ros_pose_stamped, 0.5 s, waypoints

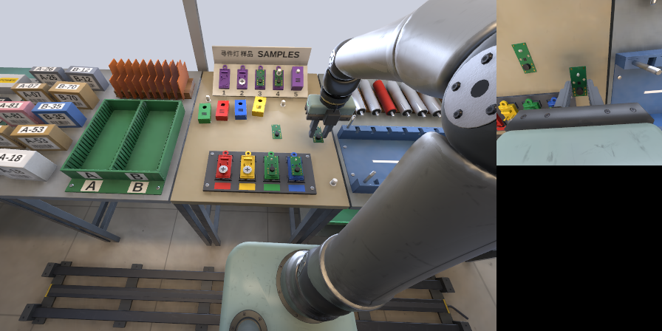R 421 -35 56, 0 0 -100, 1 -100 0, 29. Camera 2 153 513, 54 3 -84, 5 -100 0
pose: {position: {x: 0.4208, y: -0.0350, z: 0.0556}, orientation: {x: 1.000, y: 0.005, z: 0.001, w: 0.001}}
gripper: {position: 0.0292}

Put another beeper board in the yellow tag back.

pose: {position: {x: 0.3345, y: 0.1309, z: 0.0719}, orientation: {x: 1.000, y: 0.005, z: -0.001, w: 0.000}}
gripper: {position: 0.0253}
